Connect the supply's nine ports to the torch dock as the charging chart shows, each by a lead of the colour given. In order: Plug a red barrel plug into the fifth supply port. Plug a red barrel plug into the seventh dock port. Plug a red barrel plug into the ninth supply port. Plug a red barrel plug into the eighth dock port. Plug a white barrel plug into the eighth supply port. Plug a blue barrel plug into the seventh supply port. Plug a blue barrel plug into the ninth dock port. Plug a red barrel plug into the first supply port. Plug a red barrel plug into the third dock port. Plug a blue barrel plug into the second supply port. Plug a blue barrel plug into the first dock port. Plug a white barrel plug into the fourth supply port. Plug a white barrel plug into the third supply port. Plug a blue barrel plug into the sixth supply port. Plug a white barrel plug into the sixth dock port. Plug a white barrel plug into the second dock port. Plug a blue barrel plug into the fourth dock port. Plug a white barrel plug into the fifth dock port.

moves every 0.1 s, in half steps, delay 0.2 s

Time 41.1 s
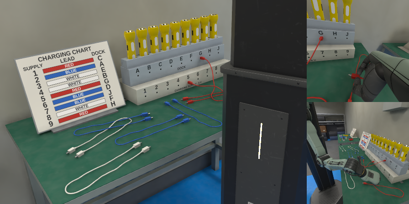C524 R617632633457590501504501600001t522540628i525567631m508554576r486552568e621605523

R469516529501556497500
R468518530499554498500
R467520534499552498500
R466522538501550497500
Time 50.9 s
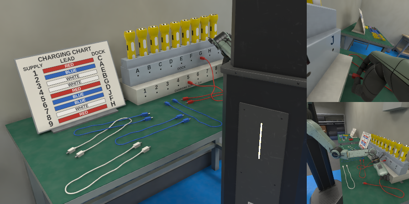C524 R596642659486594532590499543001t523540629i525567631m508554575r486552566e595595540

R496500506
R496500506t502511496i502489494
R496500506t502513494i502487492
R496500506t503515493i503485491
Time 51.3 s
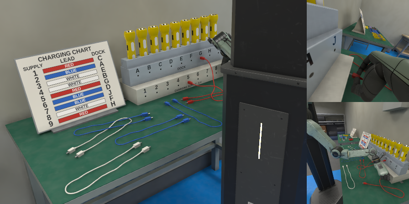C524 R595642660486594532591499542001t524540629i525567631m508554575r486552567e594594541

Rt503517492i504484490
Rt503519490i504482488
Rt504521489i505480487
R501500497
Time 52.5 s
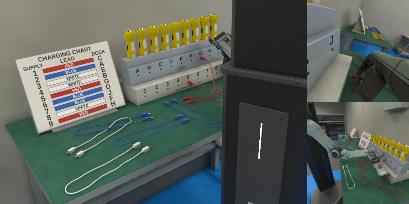C524 R596642659486594532590499543001t524540629i525567631m508554575r486553566e595595539

R502504499506488504500
R505512503519466513500
R505512503521462514500t501511495i501489493
R504502501513480508500t502513494i502487492
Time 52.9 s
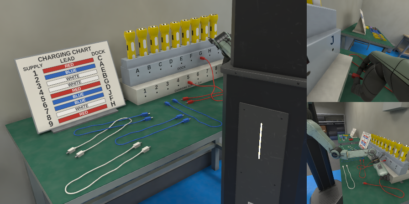C524 R596642659485594532590499544001t524540629i525567631m508554575r486552567e596596538

R499498503t502516492i503485491
R495502504t502515493i503486492
R496502506t501510495i502490494m500500499r500501499
R496500506t501510496
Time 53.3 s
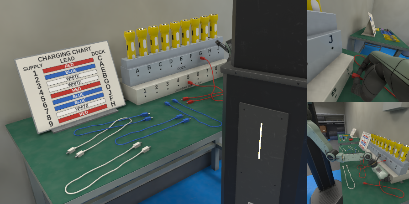C524 R596643660472588538580499560001t524540629i525567631m508554575r486552567e601601531

R497498505
Rm500500501r500500501
Rt501511495i502489494
Rt501513494i502487493
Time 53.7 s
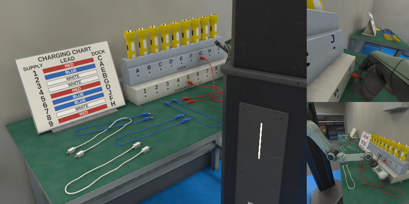C524 R595644661472588538580500560001t524540629i525566631m508554575r486552566e600600532

Rt502516492i503485491
R495500504501510502500t503519491i504483489
R488500508503526503500t503518491
R487500511503526501500t503519491
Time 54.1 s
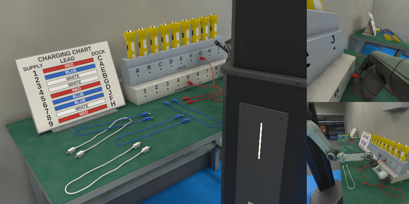C524 R595643661472588538580500560001t524540629i525566631m508554576r486552567e600600532

R487498513502514499500t503521489i504481487
R488498514i505480487
R489500518t505521489
R489500518
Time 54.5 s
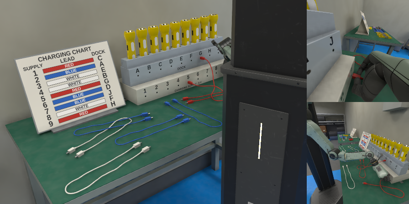C524 R594644662477587543588500547001t522540629i525567631m508554576r486552567e597599535

R487498513
R487498513t504521488
R487500513
R490502509
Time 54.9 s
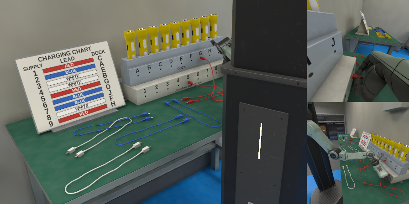C524 R594644663477587543588500547001t521541629i524567631m508554576r486552567e597598536

R496502501
R499500496
hold
hold
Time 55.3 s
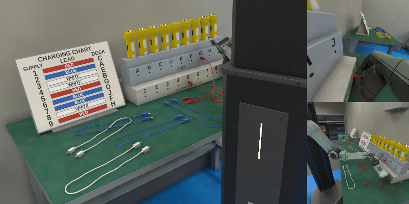C524 R594643663477587544588500547001t520541628i524567632m508554576r486552567e597598536

R497500499t503516492i503484490
R500500500t501506498i501494497
Rt500499500i499500500
R498500501i499501500
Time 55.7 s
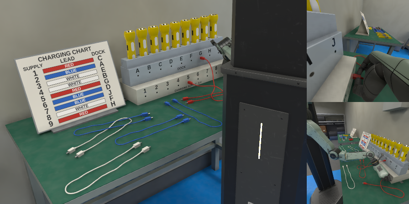C524 R594643663477587544588500547001t521541629i525567632m508554576r486552567e597598536

Rt500498500i500501500
R500498500t500501500i500499500
R506478492t500499500i499501500
R515456480500498500500t501495500i499505499m500500501r500499501
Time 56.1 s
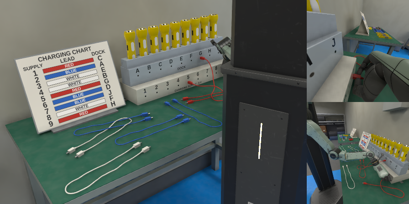C524 R594643663477587544588500547003t520539629i524569632m508554576r486552567e597598536

R524442469500484500500t501491500i499511498m500499506r500498505
R528434464498470501500t502490500i499512498m500498509r500497508
R531440460497460499500m500498509r500497508
R534452462497454499500t501498500m500500507r500499506
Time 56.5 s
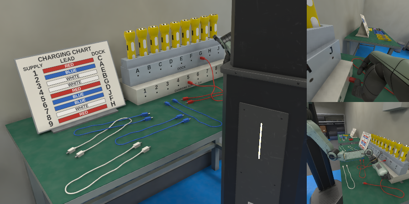C524 R595637660476587543587500549007t521537629i524572632m508554576r486552568e599601532

R532462462498448501500t500501500m500500505r500499504
R532472462500446500500t500502500r500500503
R532482462499444498500
R531490465497440499500m500500501
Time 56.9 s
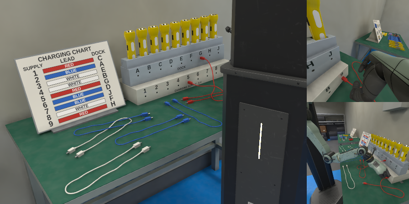C524 R602625651465588532568500574019t522529629i523582630m508552587r486549577e607604526

R529494467497438499500
R531502467500436500500
R531506465500434500500
R531510465499432498500
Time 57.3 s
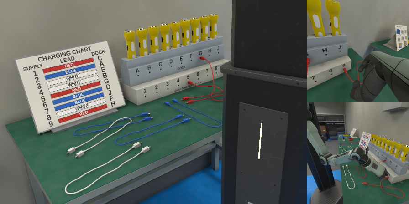C524 R608621641456589511524500597017t522531629i523582630m508552589r486549579e616604526

R529518465499428498500
R527526468499426498500
R527530468499426498500
R526534469499430498500
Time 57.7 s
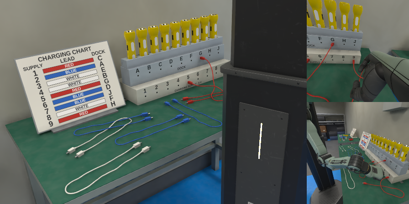C524 R615624632457590489473499596017t522531629i523582630m508552590r486549579e625599533

R520538472499436498500
R518542477500444500500
R513544483500452500500
R508544487501464497500
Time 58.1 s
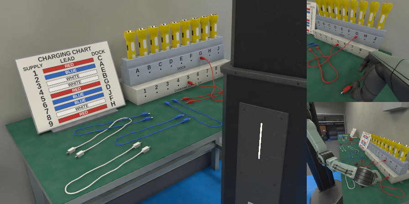C524 R620632625470590469428500569017t522531629i523582630m508552590r486549579e632588545

R506538492501480497500
R503530495499492498500
R502516499
hold
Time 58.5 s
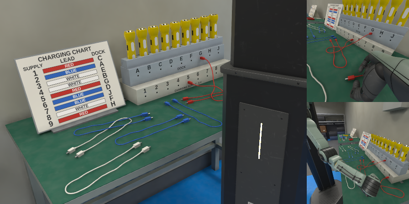C524 R623642621480590462412500547017t522531629i523582630m508552590r486549579e634579553

R501498502502500499500
hold
hold
R490504495
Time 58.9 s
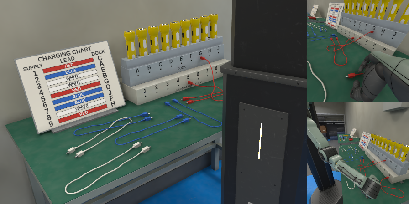C524 R623644621481591462411500546017t522531629i523582630m508552590r486549579e635578554

R480508490
R475518487
R475526489
R484530490
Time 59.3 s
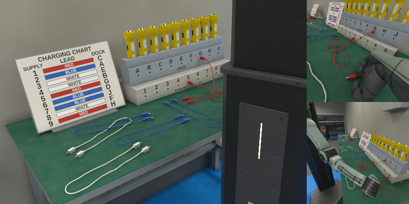C524 R621644620481591462411500546017t522531629i523582630m508552590r486549579e633580552

R492528496
R498516501
R500504500
hold
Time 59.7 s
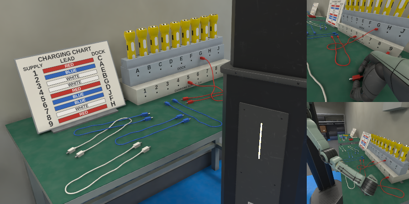C524 R617650618481591462411500546017t522531629i523582630m508552590r486549579e631583551

Rt500501500i500499500
Rt499504500i500496500
hold
Ri500496500
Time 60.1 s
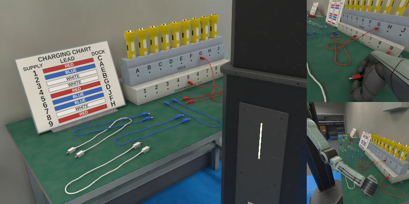C524 R617651619481591462411500546017t523531628i523582630m508552590r486549579e631582551

Rt500503500i501496500
Ri501496500
Rt500503500i501496500
Rt500503500i500496500
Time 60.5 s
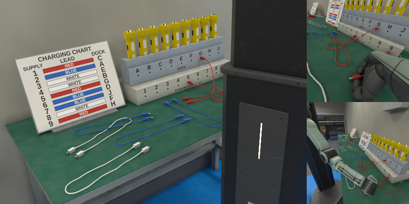C524 R617651618481591462411500546011t522534629i524576630m508552590r486549579e631582551

Rt500503500i500496501
Rt499504500i500496501
Ri500495500
Rt499504500i500500499
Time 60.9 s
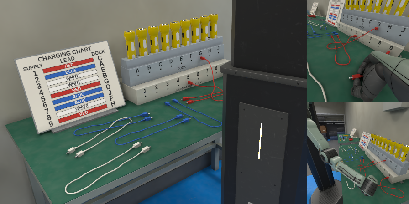C524 R617651618481591462411500546006t523537629i524572631m508552590r486549579e631582551

Rt499499500i500499499
Rt500506497i501493496m500500498r500500499
Rt501514493i503485492m500499496r500500496
Rt502519490i504481489
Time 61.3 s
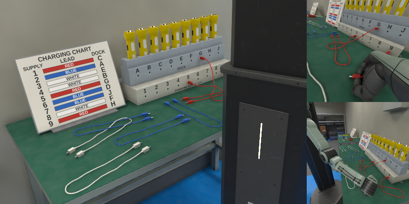C524 R617651618481591463411500546004t522539629i524570630m508552590r486549579e631582551

Rt502515493i503487493m500500496r500500496
Rt501512495i502489495m500500496r500500497
Rt500508497i500492497m500500496r500500497
Rm500500496r500501497
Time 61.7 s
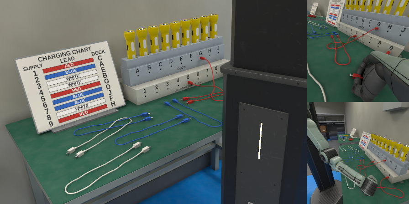C524 R617651618481591462411500546000t524540628i528567630m508552585r486549575e631582551

Rt501509496i501491495m500500496r500501497
R501498502t501512494i502488493m500500496r500501497
R501478502t502514493i503486492m500500497r500501497
R499454503500502500500i503487492m500501497r500501497
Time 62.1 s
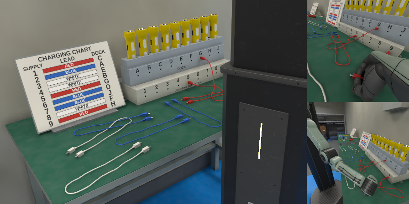C524 R617651618481591463411500546000t523540628i525568631m508552580r486550571e631583551

R495442504500512500500t501509496i502491495r500501497
R491438505498524501500t501510495i501490494m500501498r500501498
R488436508498532501500t501512494i501488493m500502499r500501499
R483438514498542501500t501514493i502486492
